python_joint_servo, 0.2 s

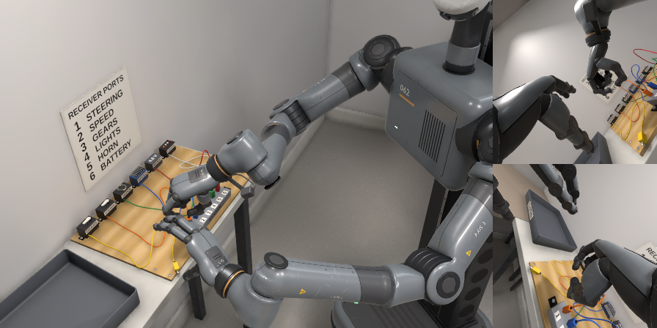R joints 53 24 -45 89 5 -86 57, 701 -66 111, 25 -16 -95, 96 -10 27, 5, tips 17 31 108, 25 61 109, 6 44 75, -13 40 66. L joints 43 24 -6 72 108 -53 -83, 741 67 151, 54 -68 -50, -3 58 -82, 96, tips 17 13 122, 29 -106 123, 6 -107 125, -18 -107 121. Torso joints 572. Camera 842 789 929, -26 -74 -62, -93 37 -5
right.servo_j([0.917, 0.411, -0.782, 1.562, 0.094, -1.508, 0.995])
right.gripper.move(0.005)
right.move_thumb(0.017, 0.031, 0.108)
right.move_index(0.025, 0.061, 0.109)
right.move_middle(0.006, 0.044, 0.075)
right.move_ring(-0.013, 0.040, 0.066)
left.servo_j([0.747, 0.421, -0.101, 1.261, 1.885, -0.927, -1.447])
left.gripper.move(0.096)
left.move_thumb(0.017, 0.013, 0.122)
left.move_index(0.029, -0.106, 0.123)
left.move_middle(0.006, -0.107, 0.125)
left.move_ring(-0.018, -0.107, 0.121)
torso.move(0.572)

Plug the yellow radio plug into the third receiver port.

right.servo_j([0.951, 0.332, -0.739, 1.405, 0.146, -1.461, 1.061])
right.move_index(0.025, 0.062, 0.109)
right.move_middle(0.006, 0.043, 0.075)
